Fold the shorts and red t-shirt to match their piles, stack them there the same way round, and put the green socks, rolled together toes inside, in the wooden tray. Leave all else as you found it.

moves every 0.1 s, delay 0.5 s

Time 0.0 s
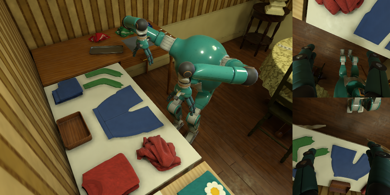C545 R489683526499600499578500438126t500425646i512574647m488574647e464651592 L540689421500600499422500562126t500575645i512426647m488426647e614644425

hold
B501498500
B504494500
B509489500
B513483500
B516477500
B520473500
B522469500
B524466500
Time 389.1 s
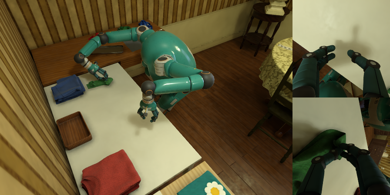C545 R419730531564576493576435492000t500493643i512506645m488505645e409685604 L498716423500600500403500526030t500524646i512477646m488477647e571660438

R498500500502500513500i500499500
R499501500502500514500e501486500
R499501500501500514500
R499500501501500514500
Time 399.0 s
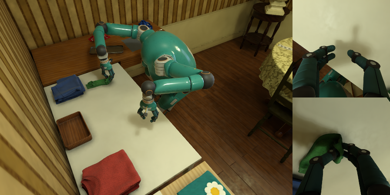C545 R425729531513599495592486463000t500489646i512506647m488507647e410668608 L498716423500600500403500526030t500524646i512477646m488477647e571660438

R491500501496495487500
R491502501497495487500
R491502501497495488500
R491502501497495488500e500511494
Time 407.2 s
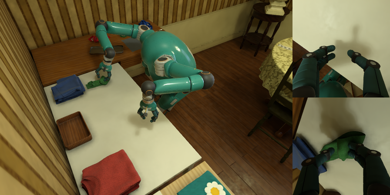C545 R412729533460592504591540489033t500474645i512525647m488524647e412661601 L498716423500600500403500526030t500524646i512477646m488477647e571660438

R503501500501500505500t500505500i500495500m500496500
R505501500502500511500
R505500499502500512500t500505500i500495500
R504501499501500509500t500505500i500495500m500496500
R504501500500500506500t500505500i500495500m500496500
R504502500501500504500t500505500i500495500m500496500
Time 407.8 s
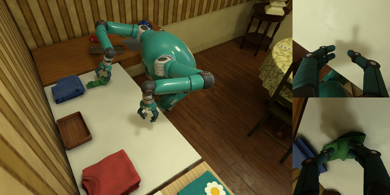C545 R411729533459591504591541489033t500474645i512525647m488525646e413661600 L498716423500600500403500526030t500524646i512477646m488477647e571661438

R503502499t500505500i500495500m500496500
R502502499500500499500t500505500i500495500m500496501
R501502500499500494500t500505500i500495500m500496501
R501502500498500489500t500505500i500495500m500496500
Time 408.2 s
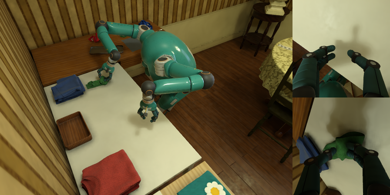C545 R413729533446584506583554490021t500481645i512518647m488519646e414660594 L498716423500600500403500526030t500524646i512477646m488477647e571661438

R500501500498500486500t500505500i500495500m500495500
R499500500498500485500t500505500i500495500m500495500
R498500500499500484500t500505500i500495500m500495500
R498500500498500482500t500505500i500494500m500495500
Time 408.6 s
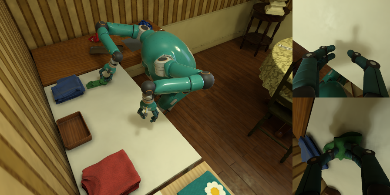C545 R415730532445583506583555491010t500487645i512513647m488515647e414661594 L498716423500600500403500526030t500524646i512477646m488477647e571661438

R498499500498500482500t500505500i500494500m500495500e497506515
R497499500498500481500t500505500i500494499m500495500
R497500500498500481500m500494499
R497501500498500481500t500508496i500492496m500494497
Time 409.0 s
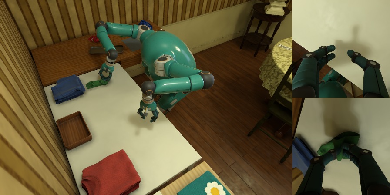C545 R415731533464593504593536489000t500492646i512508647m488509647e412663601 L498716423500600500403500526030t500524646i512477646m488477647e571661438

R497501500498500482500t500519489i500484492m500486493
R497502500498501482500t500528481i500477487m500479488
R497502500498501483500t500529480i500476486m500478487
R498502500498500485500t500526481
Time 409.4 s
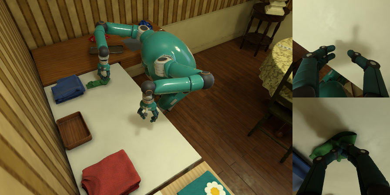C545 R415731533491600501599509489000t500496647i512504648m488505647e410667607 L498716423500600500403500526030t500524646i512477646m488477647e571661439

R499501500499500491500i500479487
Rt500523483
R500500500500500500500i500481488
hold
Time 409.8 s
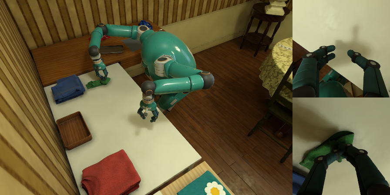C545 R414731533519598498598481488000t500501644i512500646m488501646e409674609 L498716423500600500403500526030t500524646i512477646m488477647e571661438

hold
hold
hold
R500500500499500496500t500522484i500482489m500483490
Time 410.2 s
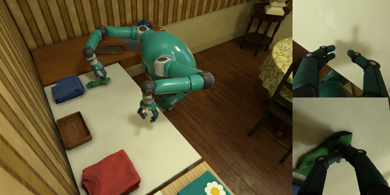C545 R414732533529596497595470489000t500503643i512496645m488499644e409676609 L498716423500600500403500526030t500524646i512477646m488477647e571661438

R500500500499500492500t500511491i500492494m500491494e500503499
R500500500499500491500t500495500i500506500m500504500
R500499499499500491500t500486502i500514502m500511502
R500500500499500491500t500486503
R500500500499500491500m500509502
R501500500499500491500
R501500500499500492500i500511504m500508503
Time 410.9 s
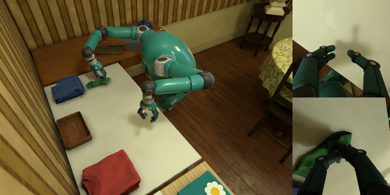C545 R414731533536593496592463489000t500502643i512497644m488500644e409677608 L498716423500600500403500526030t500524646i512477646m488477647e571660438

R500500500500500495500
R500499500500500498500
Rt500490504
R500500500
